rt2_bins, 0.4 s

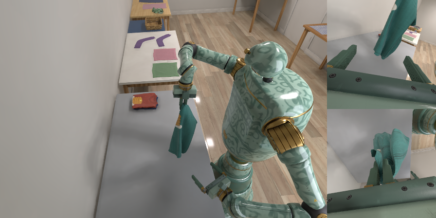R 389 -54 437, 9 15 -99, -100 -1 -9, 7. L 314 216 255, 50 -86 -9, -86 -50 1, 110. Base. Camera 502 661 1135, -1 -71 -70, -100 5 -4

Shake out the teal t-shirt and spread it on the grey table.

0 127 129 181 128 128 128 238 128 128 128 128 128 128 0 128 128 128
